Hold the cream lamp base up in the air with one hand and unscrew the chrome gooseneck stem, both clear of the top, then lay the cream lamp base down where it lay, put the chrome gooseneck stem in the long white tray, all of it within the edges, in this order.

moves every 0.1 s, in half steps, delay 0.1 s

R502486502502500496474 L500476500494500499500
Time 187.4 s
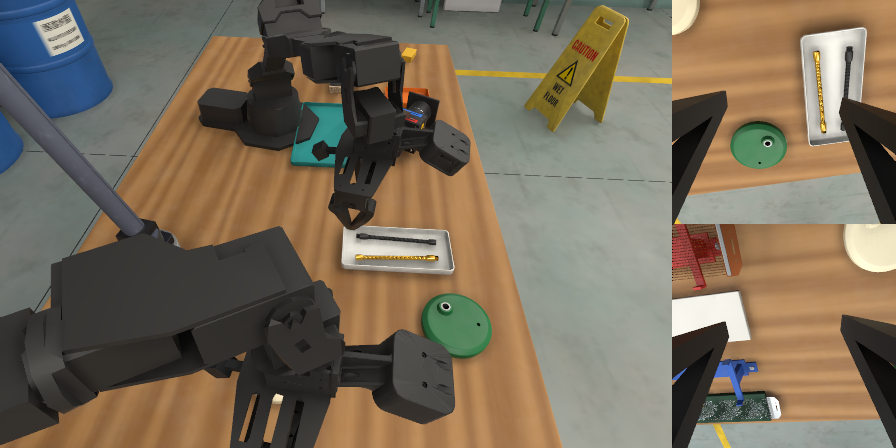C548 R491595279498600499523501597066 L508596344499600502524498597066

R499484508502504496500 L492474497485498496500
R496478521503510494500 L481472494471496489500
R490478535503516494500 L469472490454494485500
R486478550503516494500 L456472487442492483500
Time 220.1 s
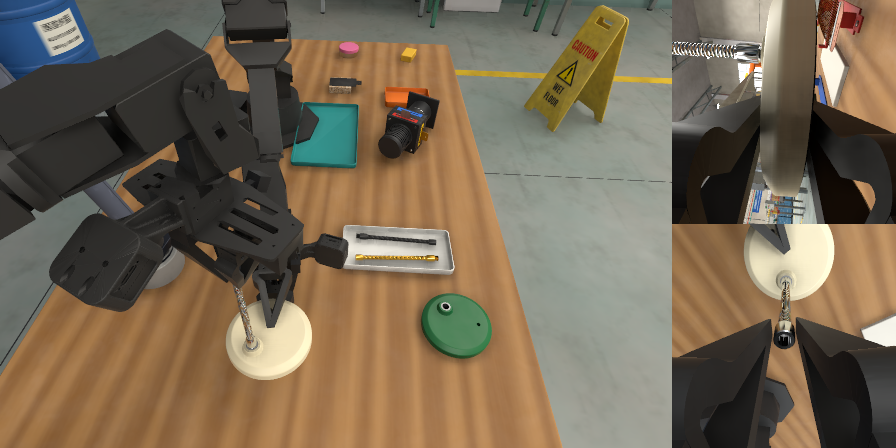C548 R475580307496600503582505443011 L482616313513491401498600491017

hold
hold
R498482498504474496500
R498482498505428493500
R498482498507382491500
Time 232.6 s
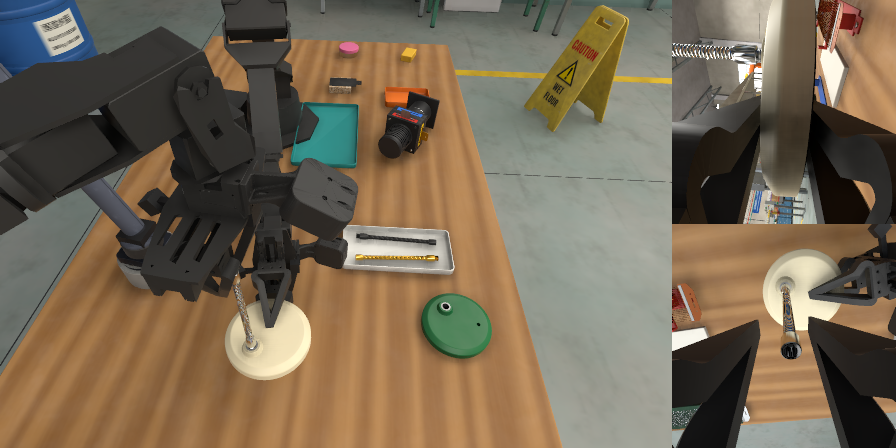C548 R474580307496600503536498593028 L481616313512491401498600491017

R500484498498654502500
R500484498498654502500
R500484498498656502500
R500484498498656502500
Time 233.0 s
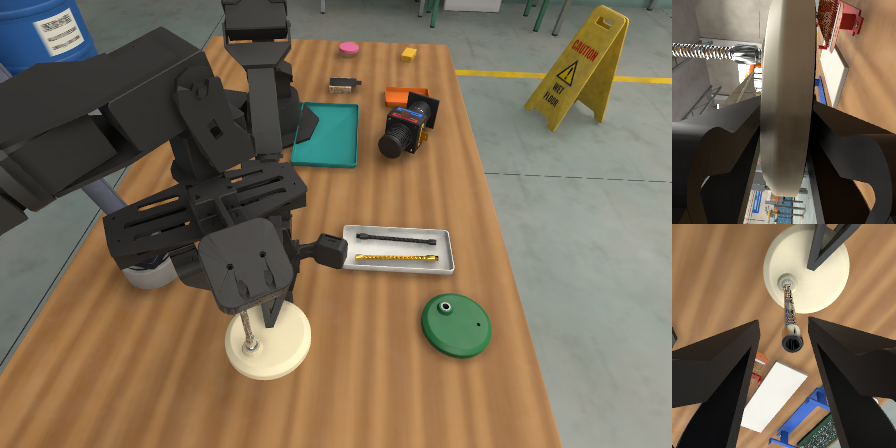C548 R474580307496600503595503531028 L481616313512491401498600491017

R500484498498646502500
R498484498500604500500
R500484498502558498500
hold
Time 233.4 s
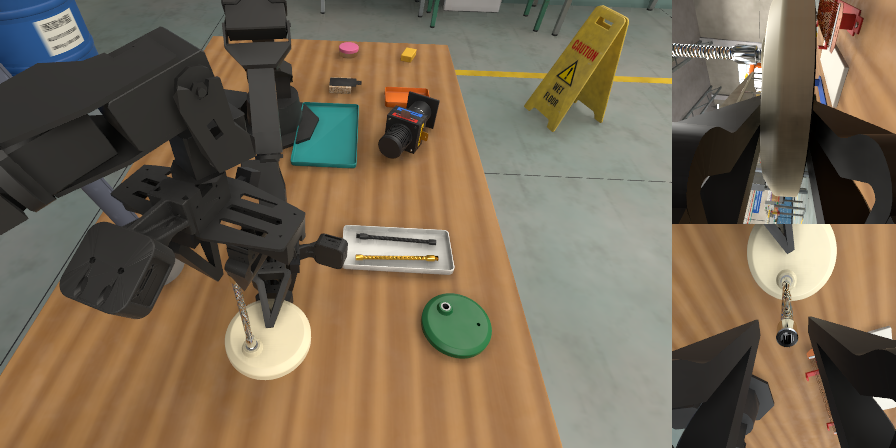C548 R474580306496600503587505451028 L481616313512491401498600491017

hold
R498484500504502496472
hold
hold
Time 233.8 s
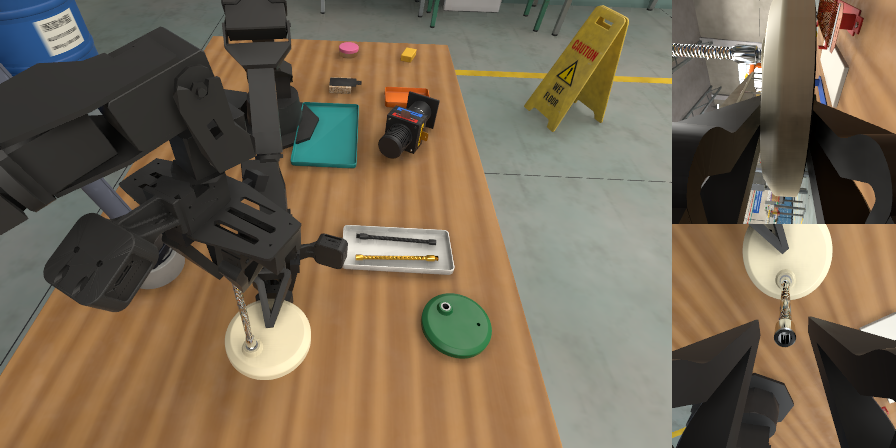C548 R475580306496600503582505443028 L481616313512491401498600491017

hold
hold
hold
R498484500504492496500
R498484500505450495500
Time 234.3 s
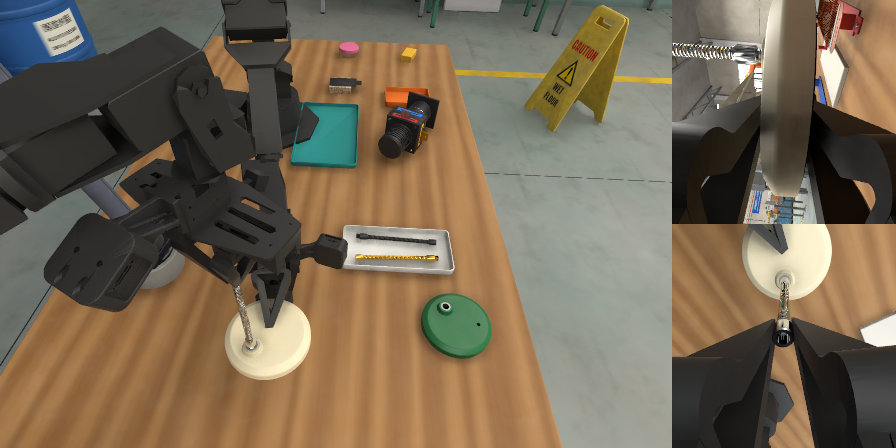C548 R475580306497600503582504443009 L481616313512491401499600491017

R498484500507402493500
R498484500507364491500
R498484500509350491500
R498484500509346491500
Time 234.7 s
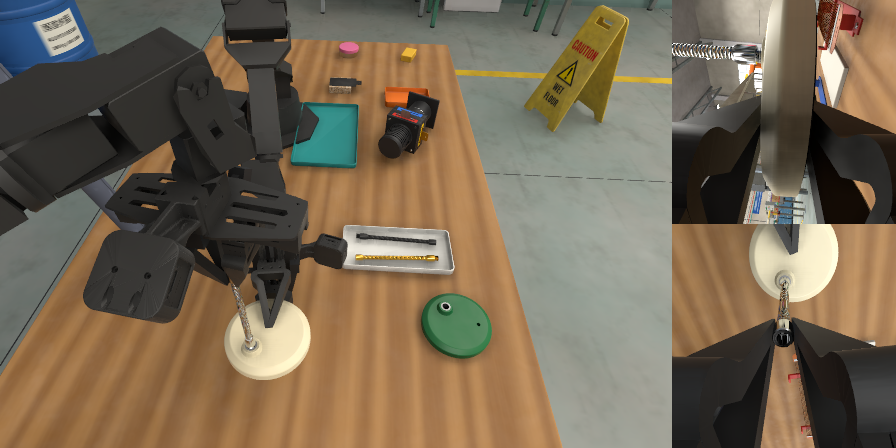C548 R475580306497600503598504483009 L481616313512491401499600491017

R498484500509344491500
R496484500507346491500
R498484498507346491500
R498484498507346491500
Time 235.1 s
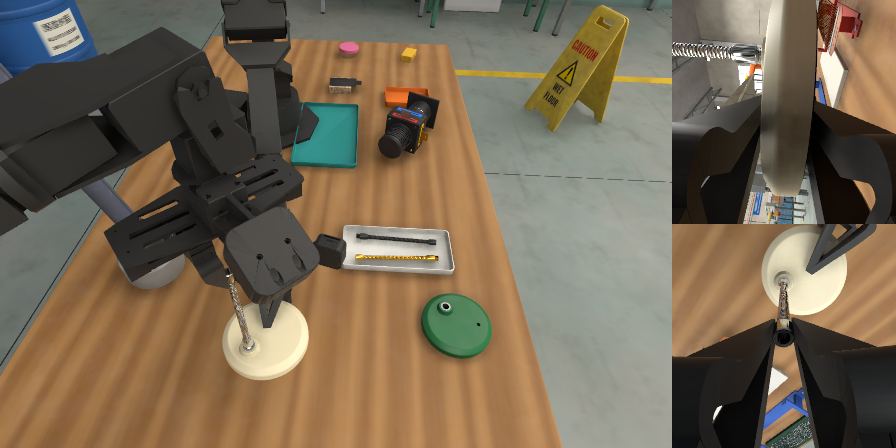C548 R475580307497600503575500566009 L480616313512491401499600491017

R498484498507344491500
R498484498507344491500
R498484498507344491500
R498484498507346491500
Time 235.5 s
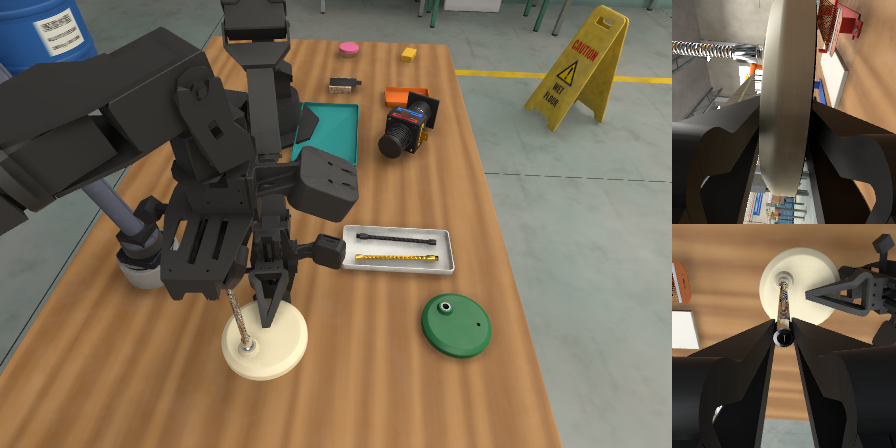C548 R475580307497600503496496600009 L480616313511491401499600491017

R500484498507346491500
R500484496507346491500
R500484496507346491500
R500484496507346491500
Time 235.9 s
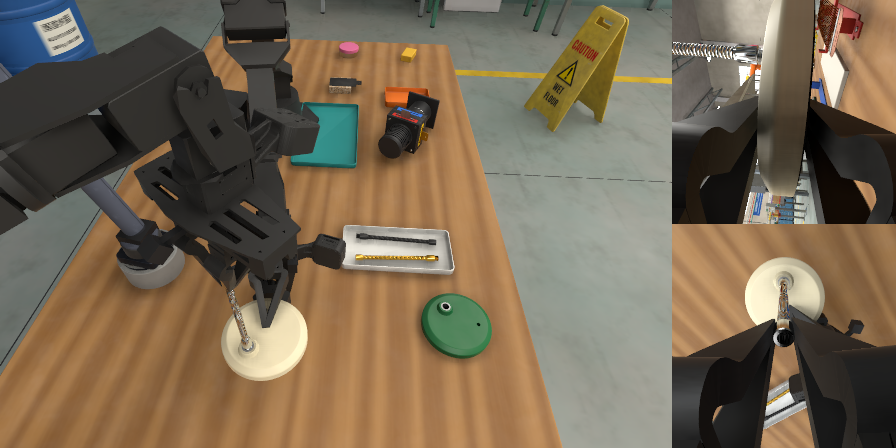C548 R474580307496600504419495559009 L480616313511491401499600491017

R500484496507346491500
R500484496507346489500
R502484496507346489500
R502484496507346489500
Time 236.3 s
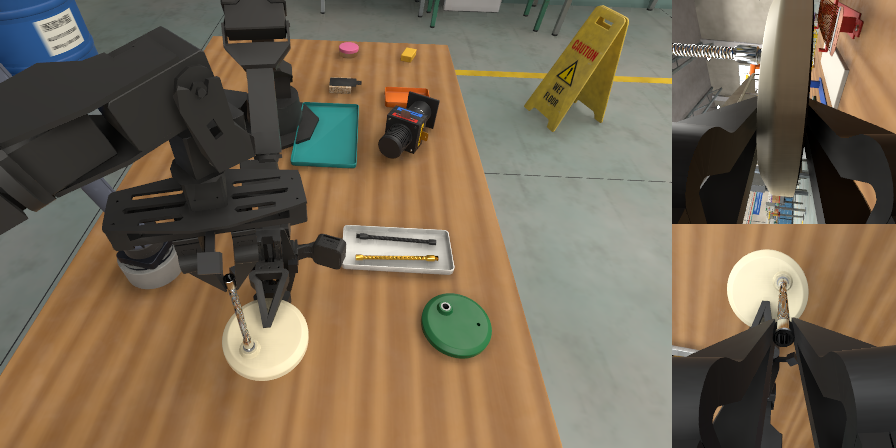C548 R474580307496600503404497473009 L480616313512491401499600491017

R500484496507344489500
R500484498507346491500
R500484498507346491500
R500484498507346491500
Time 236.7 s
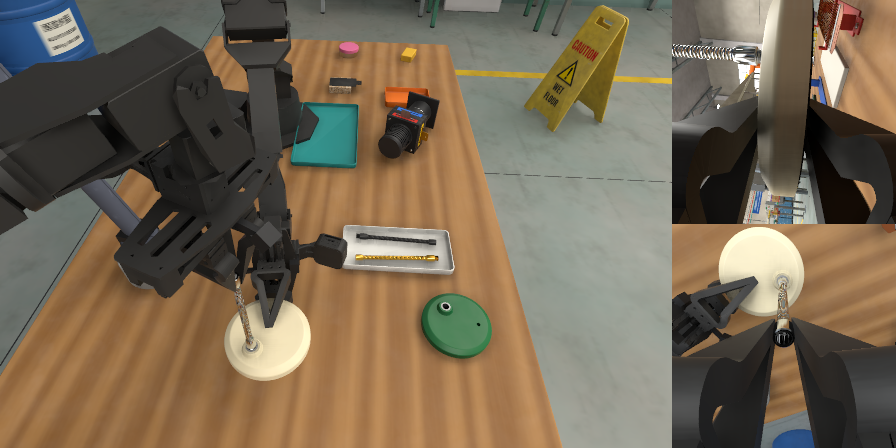C548 R475580307497600503461501408009 L481616313512491401499600491017

R500484498507354491519
R500484498507394491500
R500484498505442493500
hold
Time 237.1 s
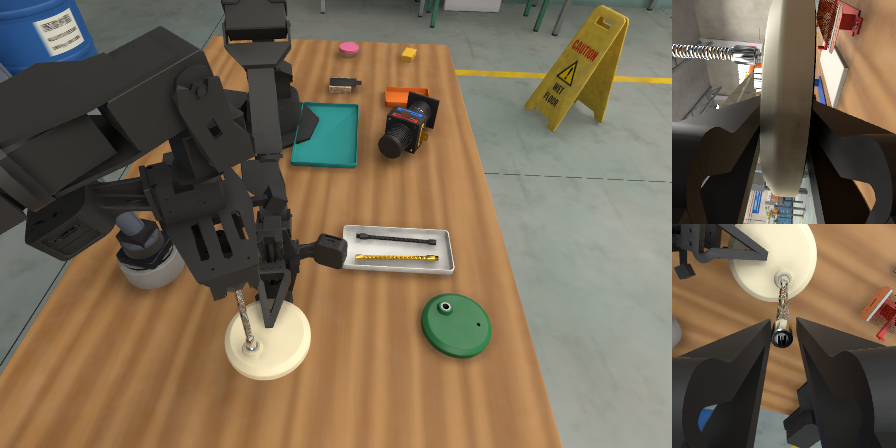C548 R474580306496600503540504409019 L481616313512491401499600491017

R500484498
hold
hold
R500480498502548498500
R500478496502598500500
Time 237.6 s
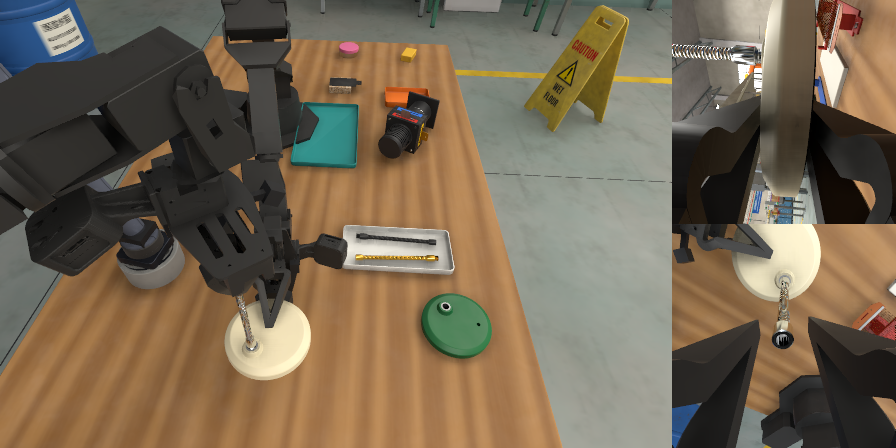C548 R475580307497600503548504413028 L481616313512491401499600491017

R500476496502640500500
R502472496502652500500
R501470494502654500500
R501468494504656500500
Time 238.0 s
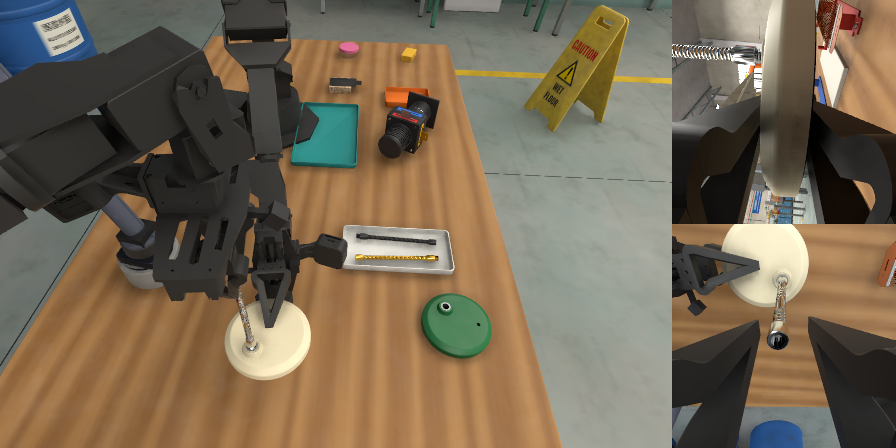C548 R475580306496600503486502401028 L481616313512491401499600491017

R501466494504656500500
R502466496504656500500
R502468496504656502500
R502470496504656502500
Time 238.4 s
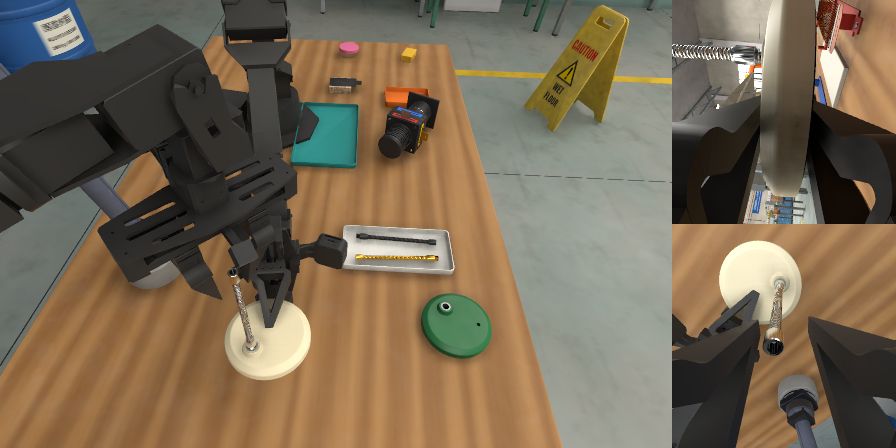C548 R475579306497600503414499449028 L481616313512491401499600491017

R502472496504656502500
R502472498502656502500
R500474498502656502500
R500476500502654502500
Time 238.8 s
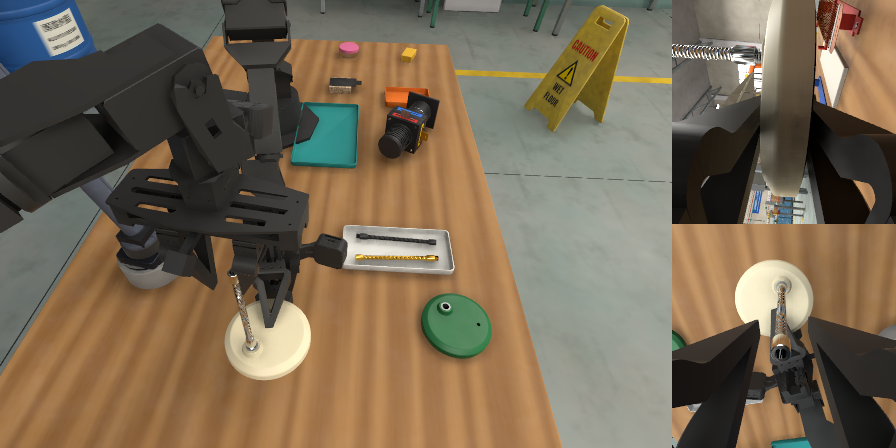C548 R475579306496600503407496536028 L481616313512491401499600491017

R500478500502654502500
R500480502500654502500
R498482502500656502500
R498484502500656502500
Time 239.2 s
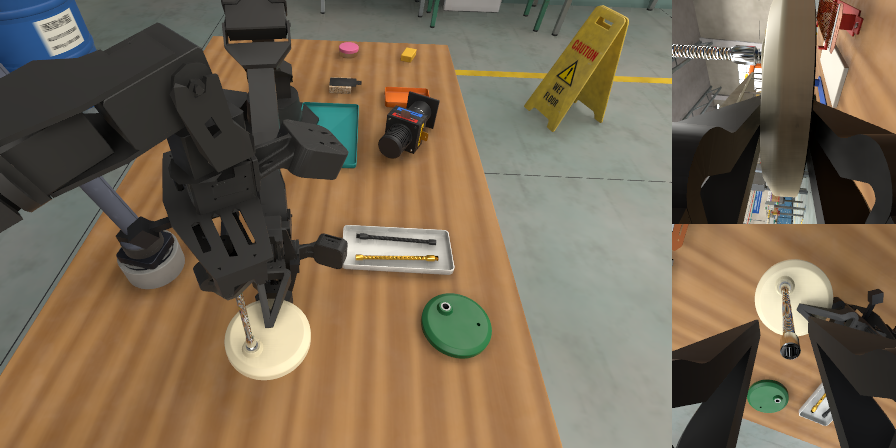C548 R475579306497600503470496595028 L481616313512491401499600491017

R498486502500656502500
R498486502500654502500
R498484500500652502500
R496484500500652504500
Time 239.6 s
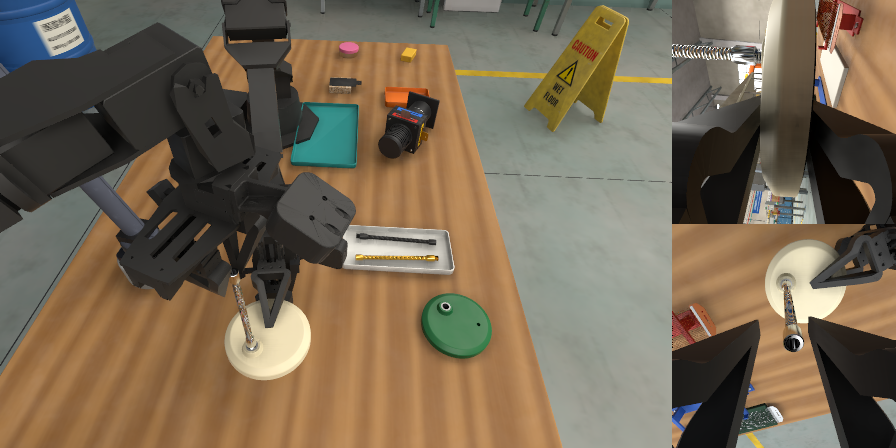C548 R475579306497600504557499582028 L481616313512491401499600491017

R496484500500654504500
R496484500500654504500
R496486500498654504500
R496486500498646502500
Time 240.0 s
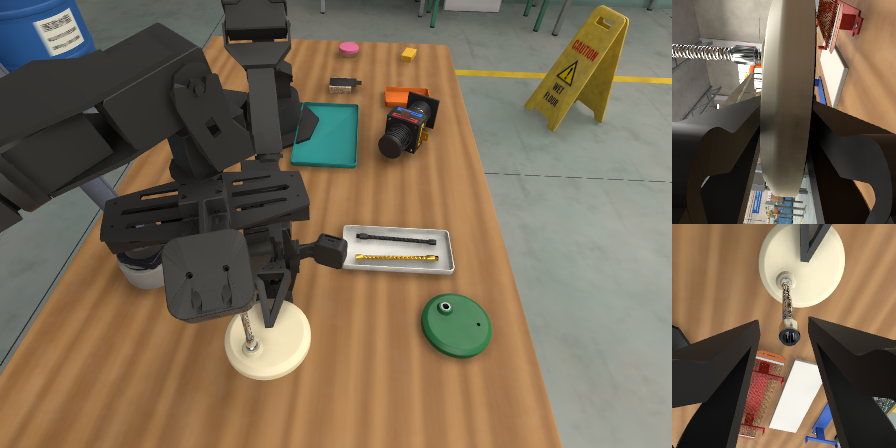C548 R475579306497600504600503508028 L481616313512491401499600491017

R498486500500604500500
R498486500502556498500
hold
R496486500504506498500
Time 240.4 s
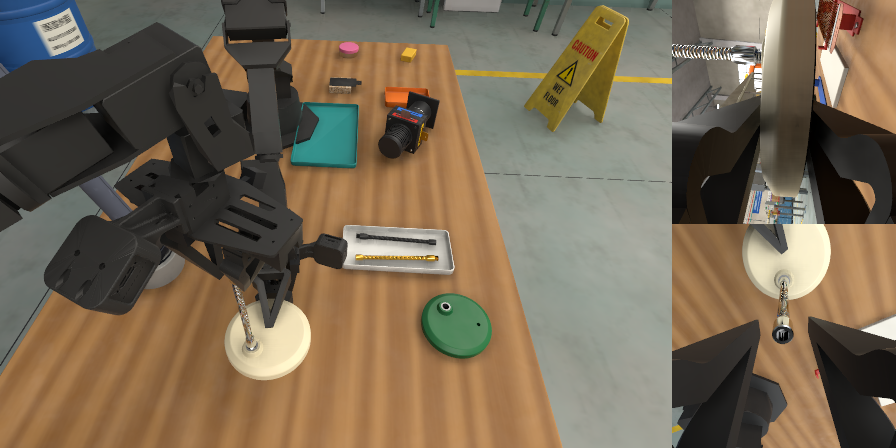C548 R475579306497600503583504445028 L481616313512491401499600491017

hold
R496484500504502498472
hold
hold
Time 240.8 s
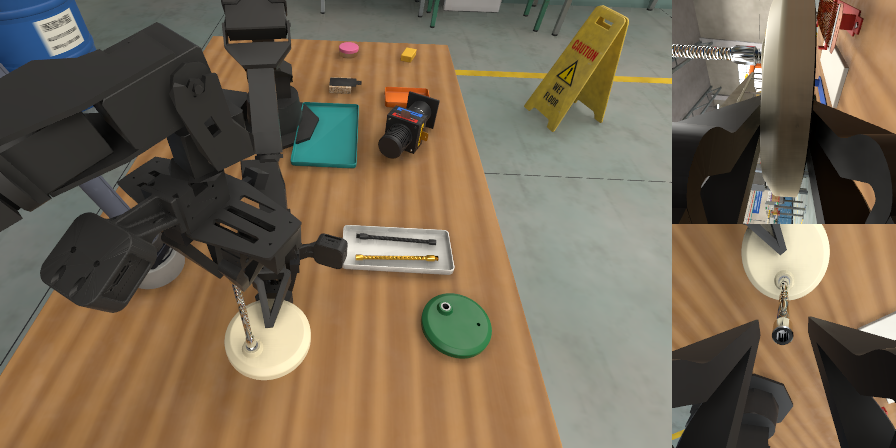C548 R475579306497600504582504443025 L481616313512491401499600491017

hold
hold
hold
R498486500504492496500
R498486500503454494500
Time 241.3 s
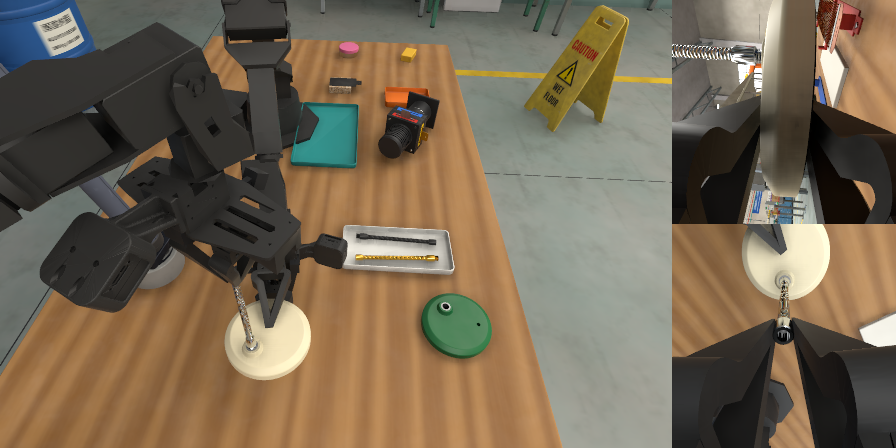C548 R475579306497600504582504443009 L481616313512491401499600491017

R498484500505406491500
R498484500507372491500
R498484500507358489500
R498484500507354489500
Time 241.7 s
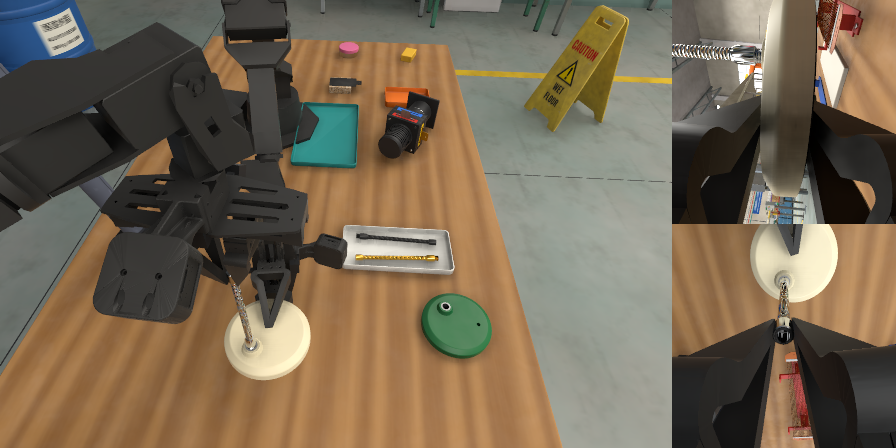C548 R475579306497600503600503491009 L481616313512491401499600491017

R498484500507354489500
R498484498507354489500
R498484498507354491500
R496484498505352491500
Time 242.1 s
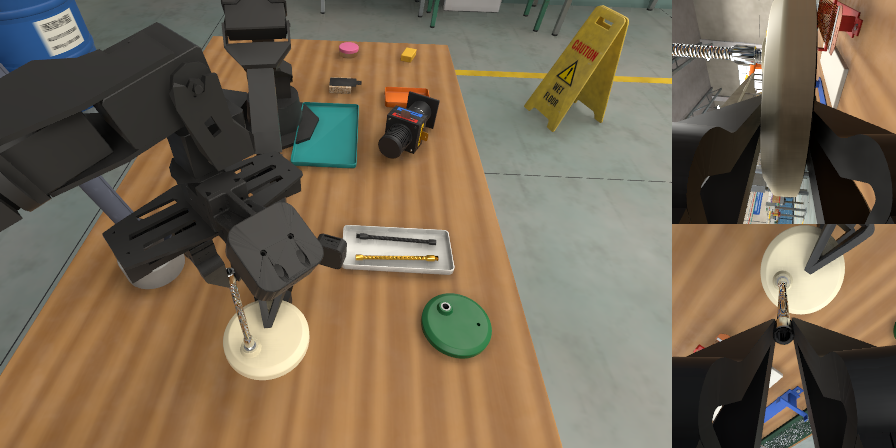C548 R475579306498600504573499568009 L481616313512491401499600491017

R498484496505352491500
R498484496505352489500
R500484496505354489500
R500484496505354489500
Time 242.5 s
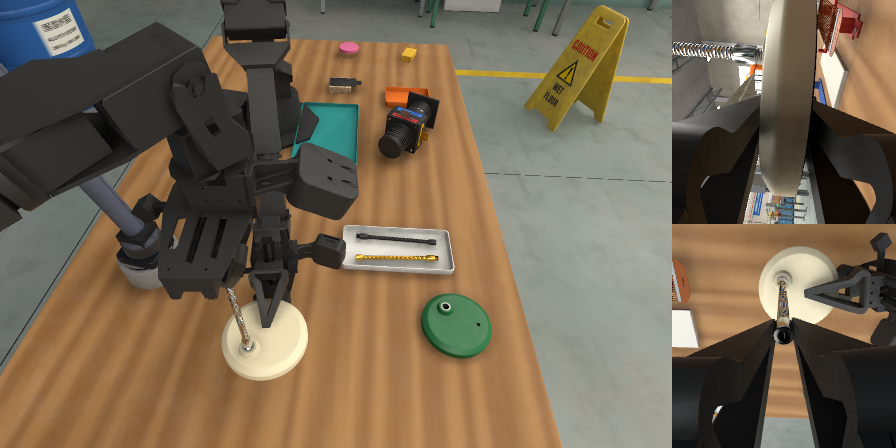C548 R475579307497600504496496600009 L480616313511491401499600491017

R499484494505354489500
R501484494505354489500
R501484494505354489500
R501484494505354489500
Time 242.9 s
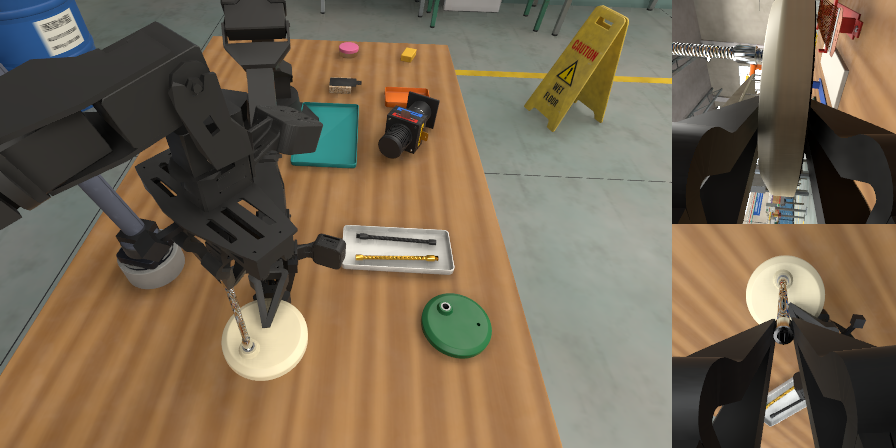C548 R475579307497600504422495563009 L480616313511491401499600491017

R501484494505354489500
R501484492505354489500
R501484494505354489500
R501484494505356489500
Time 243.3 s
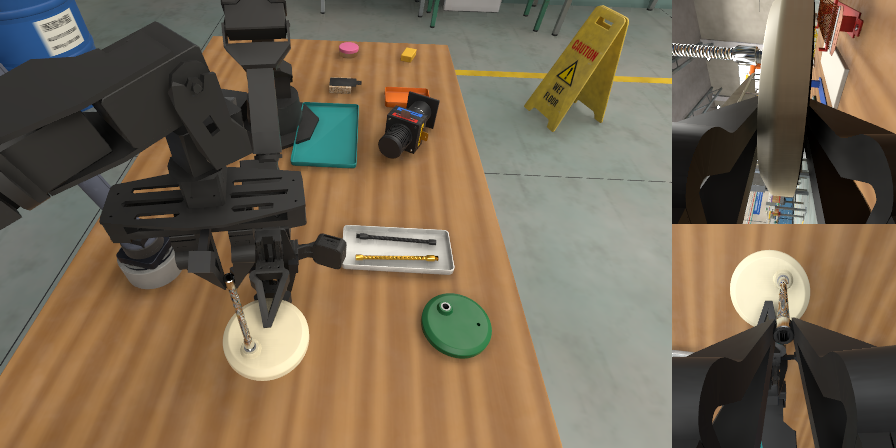C548 R475579307497600504402498483009 L481616313512491401499600491017

R501484494505356489500
R501484494505354489500
R502484496505354489500
R502484496505354489500
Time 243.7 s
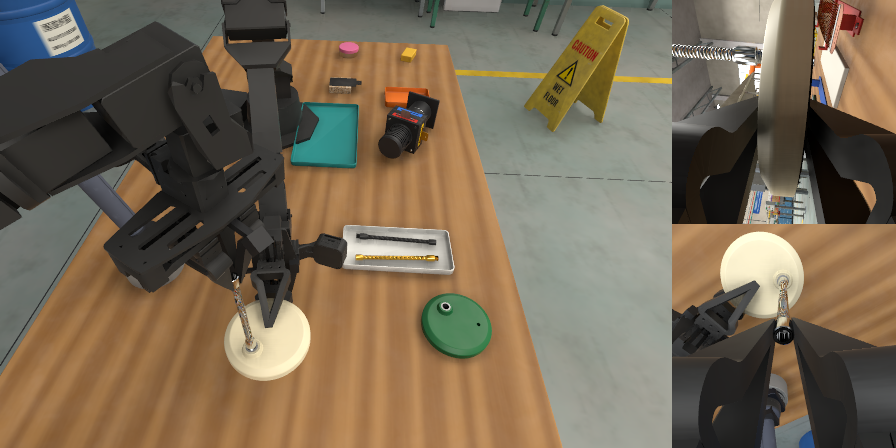C548 R475579307497600504447502415009 L481616313512491401499600491017

R502484498507354489500
R502484498507354489500
R502482498507362489500
R502478498505400491500
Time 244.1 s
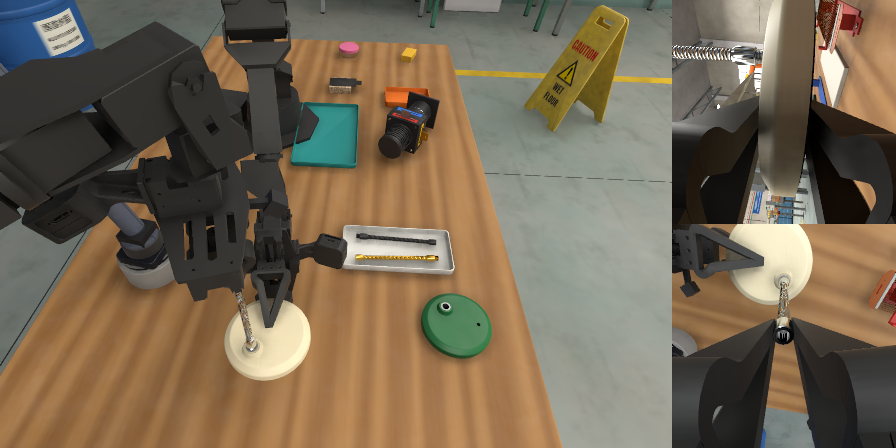C548 R475579306497600503529504404009 L481616313512491401499600491017

R502472498
R504466498504480496500
R506462499
R506468499
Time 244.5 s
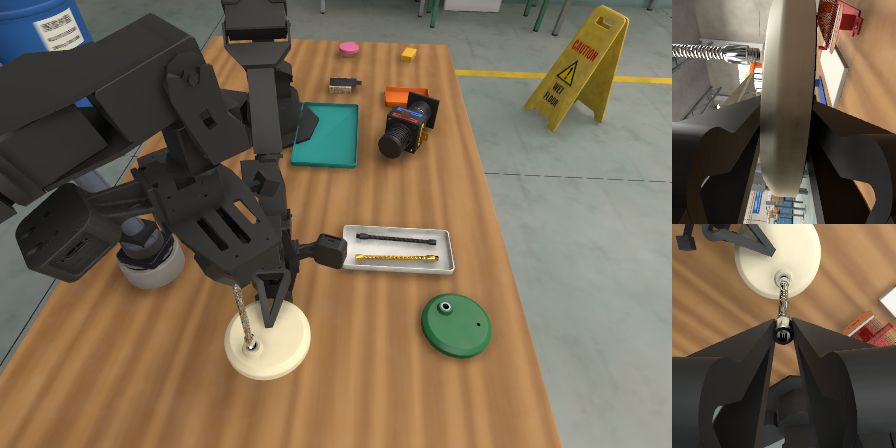C548 R475577306497600503558504419009 L481616313512491401499600491017

hold
R506480499
hold
R506482499504504498500 L503430492484500500500
R504478496504522496500 L506426485494500501500
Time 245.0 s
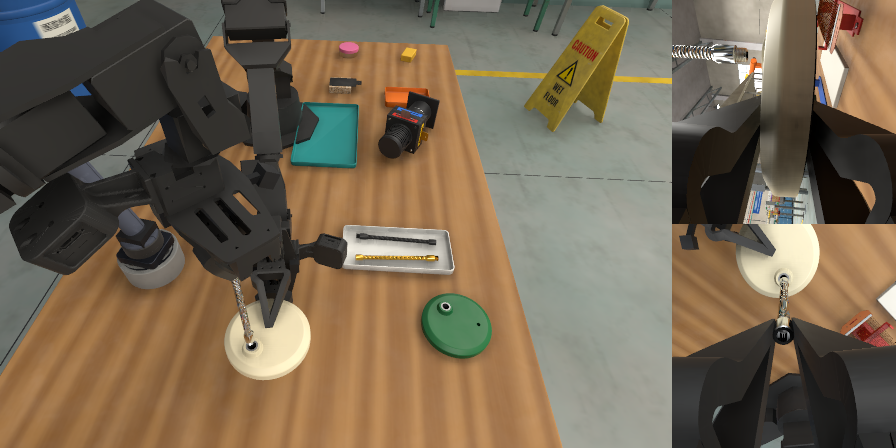C548 R475576306497600503559504419009 L481616313512491401499600491017

R503474494504546496500 L510422479506498499500
R503470492505566495500 L513424472520498500500
R501466490505576495500 L516418468526498499500
R501464490505586495500 L518424466530498500500
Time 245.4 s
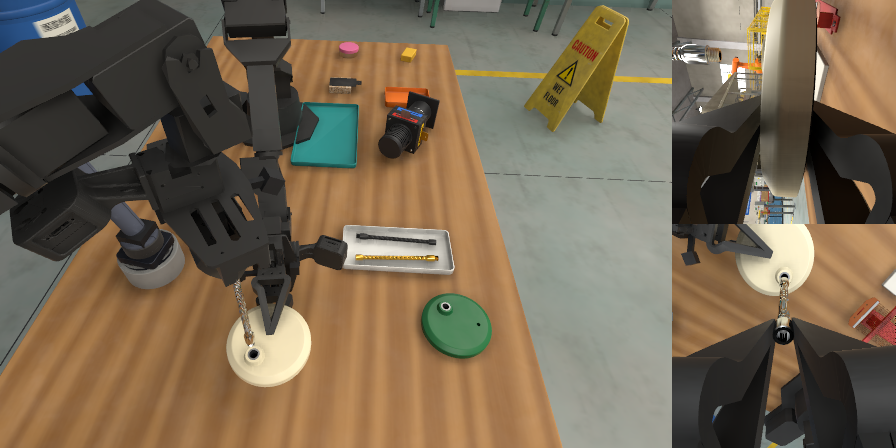C548 R475576306497600503542504409009 L481619311512503401498600503017

R501464488505592495500 L518438466534498500500
R501464488504600496500 L518462468534498502500
R501466488504604496500 L517482470532498502500
R501466488504610498500 L515482472520498502500
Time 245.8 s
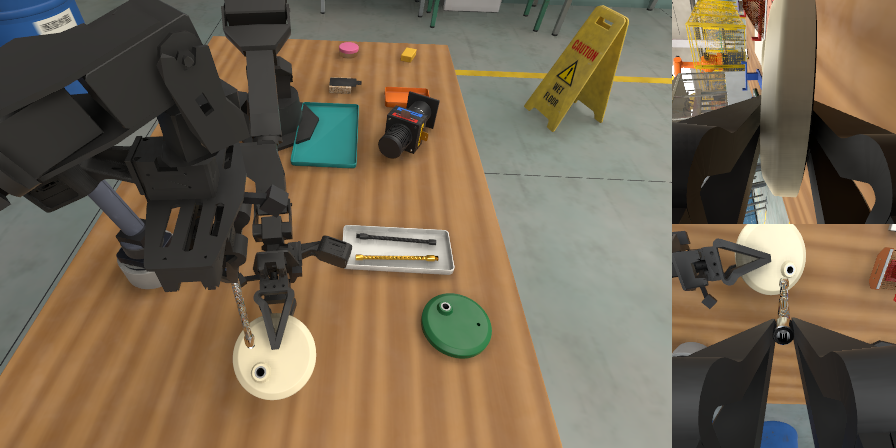C548 R475575305498600503492502400009 L483624309512532406495595531017

R501466490506612497500 L513488476510498501500
R501464488505616495500 L510502485504500500500
R501464488505618495500 L509508493500500500510
R501464488505620495500 L509496493496500498508
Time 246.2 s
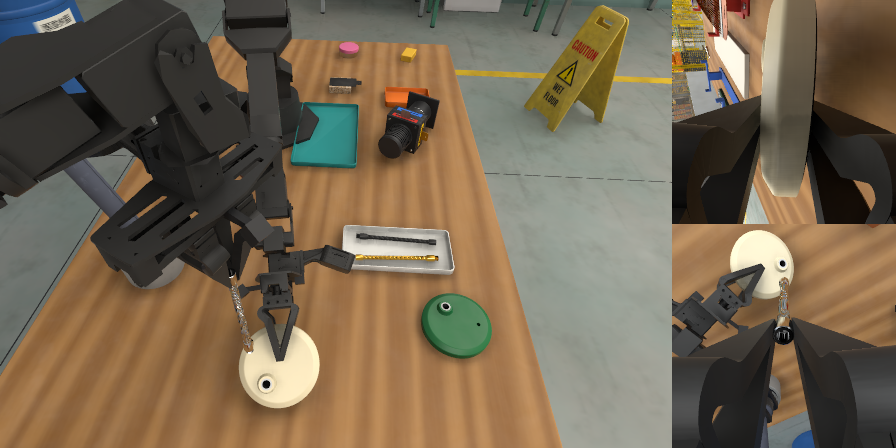C548 R475574304498600502435500424009 L483631308512547412494588546017

R501466488505618495500 L509484491492498499520
R501466488505618495500 L509478491
R501466488505616495500 L507480491492498499522
R501466488505614495500
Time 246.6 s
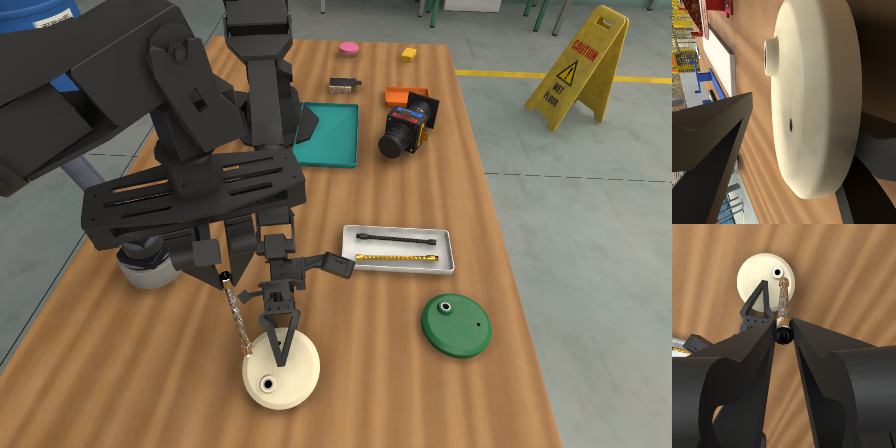C548 R475573303499600502402499482009 L484634308512548413494588547039

R501466488505612495500 L505478493494500499517
R501464488505608495500 L505478491
R501464488505602495500 L505474491
R501466488505594493500 L504454485500498502500
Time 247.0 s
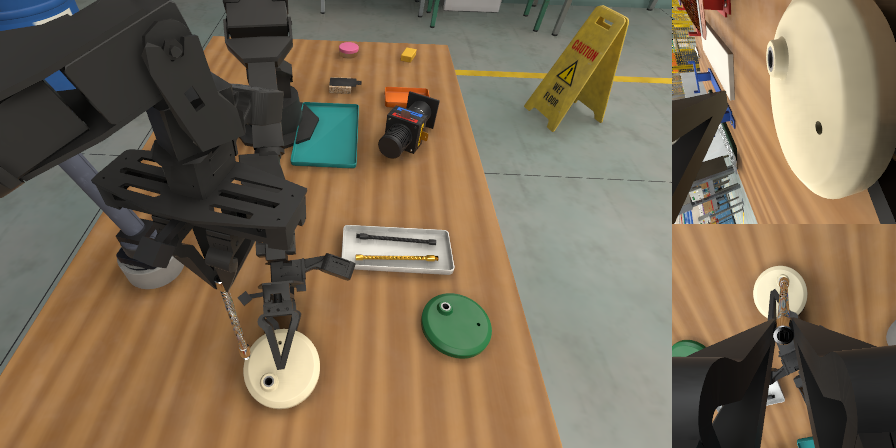C548 R475573302499600501410498545009 L484635308512548413494588547066

R501466490505588493500 L501432478511498505500
R501468490507580493500 L498430480519498508500
R501468490507570493500 L493432489523500505500
R501468490507548493500 L484438502517500504500
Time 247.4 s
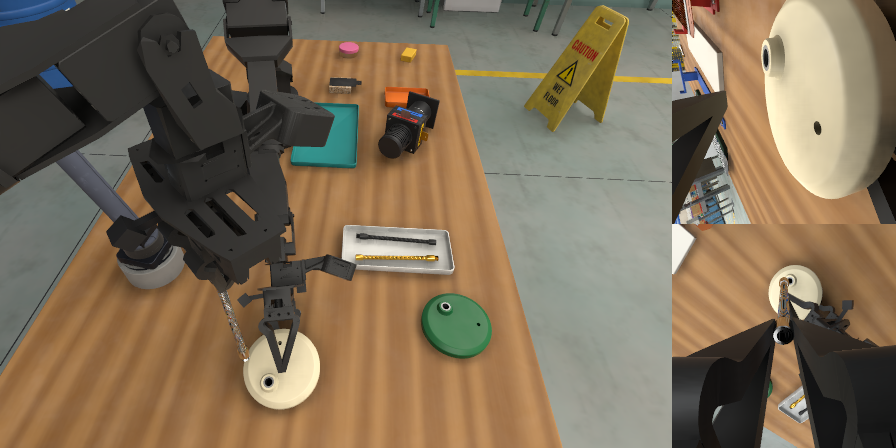C548 R476572301499600500444499583009 L485635308512556418491583555066

L491446513510500501500
R499472494 L492452517504502500500
L490456521
L493458525
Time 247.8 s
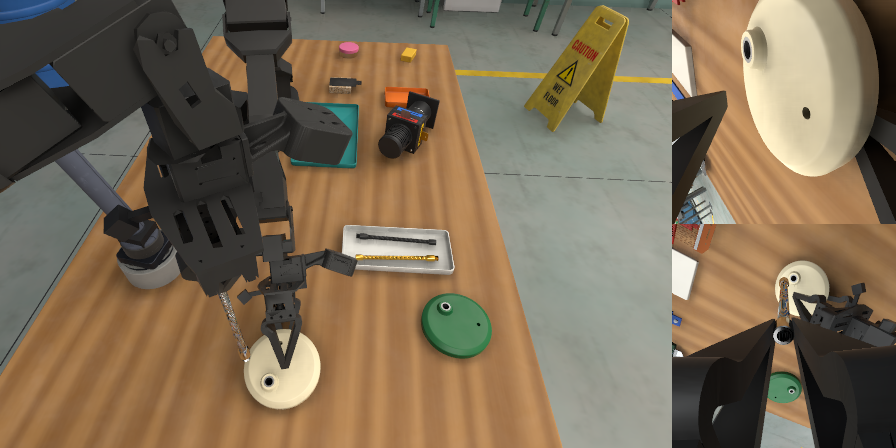C548 R476572301500600501461499592009 L483636311510567427489574566066

L493458527
L495458529492500499500
L495460529
L496460531
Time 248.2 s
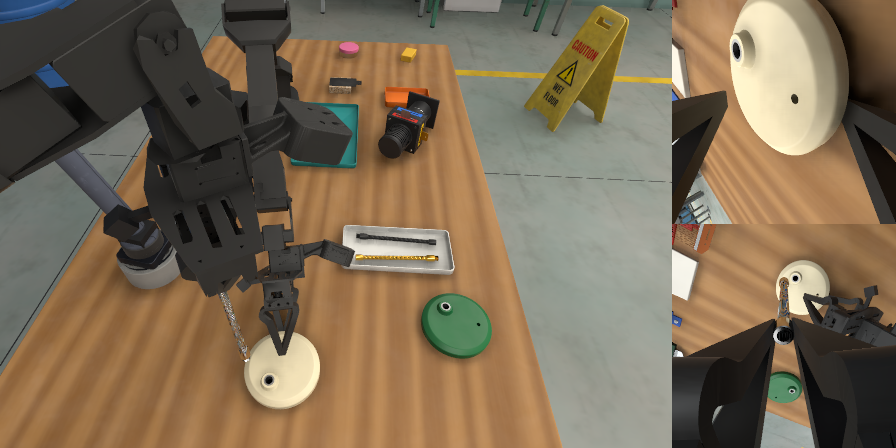C548 R476572301500600501461499592009 L482636316510568427489573567066

L495462529
L496462519492502499500
L497462508
hold
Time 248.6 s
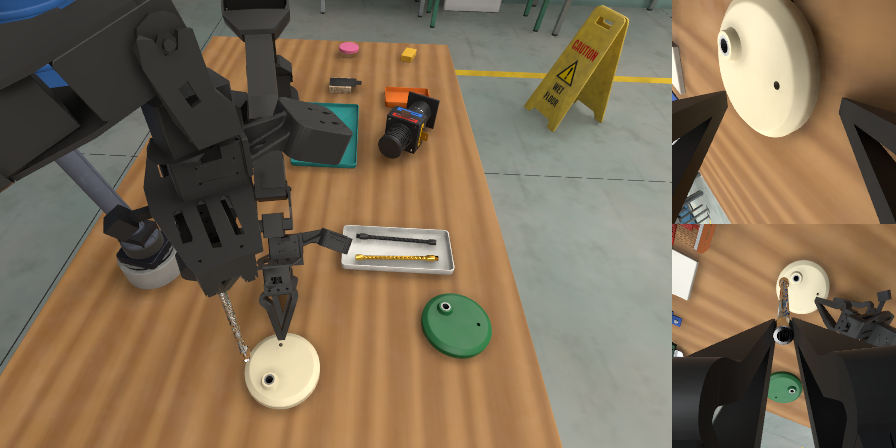C548 R476572301500600501461499592009 L482636321510568428489573567066

L500462496492500499500
hold
hold
L513444509490498497500
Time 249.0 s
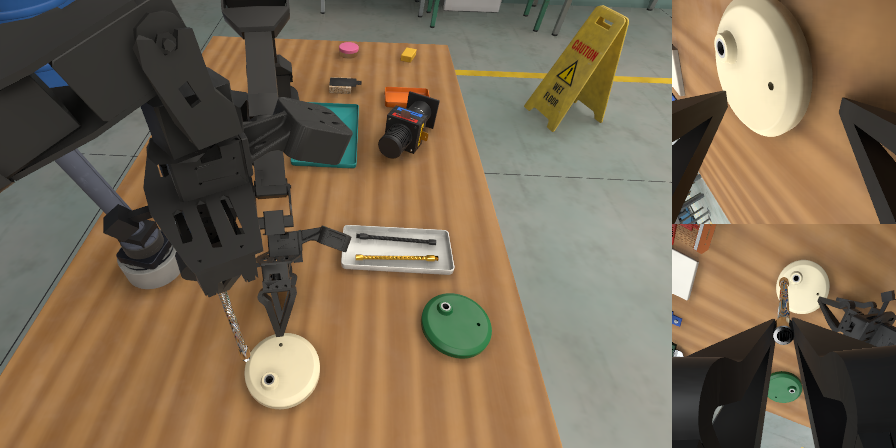C548 R476572301500600501461499592009 L481637322510568428490573567066

R500476498 L525428525485496496500
R505490507505504491500 L541408543481492494500
R513508523505508489500 L557400556479490494500
R523522542508512483500 L566398567479486494500
